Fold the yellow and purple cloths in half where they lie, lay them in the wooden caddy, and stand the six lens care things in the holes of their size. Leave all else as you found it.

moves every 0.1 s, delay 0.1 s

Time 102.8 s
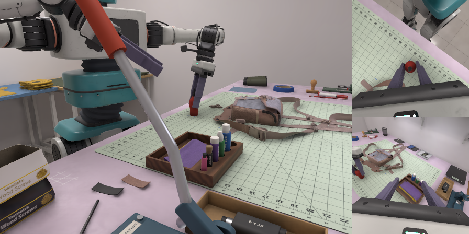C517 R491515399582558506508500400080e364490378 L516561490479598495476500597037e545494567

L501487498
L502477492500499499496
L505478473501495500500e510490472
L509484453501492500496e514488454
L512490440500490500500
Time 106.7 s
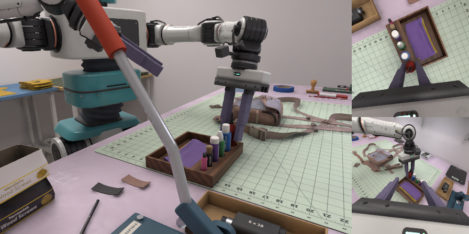C517 R491515399582558506508500400080e364490378 L535559402485598486431500572044e533493486

hold
L500494501
L502483503
L505472505
L506463506
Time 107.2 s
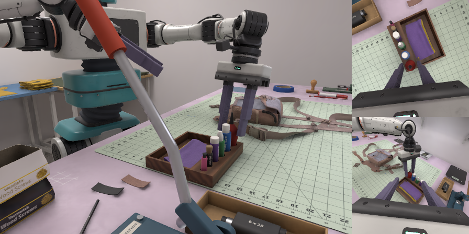C517 R491515399582558506508500400080e364490378 L536552403485598486431500572048e533489487

L501459514500500500540
L493459526500500500540
L487462535500500500540
L482468538500500500540
L482476534501500501540
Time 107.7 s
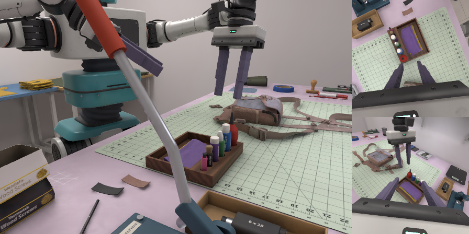C517 R491515399582558506508500400080e364490378 L533533416486598485430501572060e540481498

L487483526501500501519
L492490516
L496496507
hold
hold
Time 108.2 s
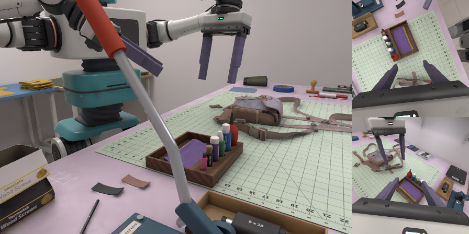C517 R491515399582558506508500400080e364490378 L528526425485598485430501572090e544477508

hold
hold
hold
hold
hold
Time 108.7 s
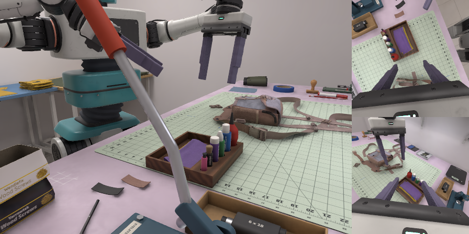C517 R491515399582558506508500400080e364490378 L528526425485598485430500572090e544477508

hold
hold
hold
hold
hold
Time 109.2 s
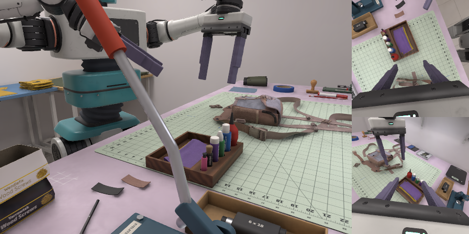C517 R491515399582558506508500400080e364490378 L528526425485598485430500572090e544477508

done
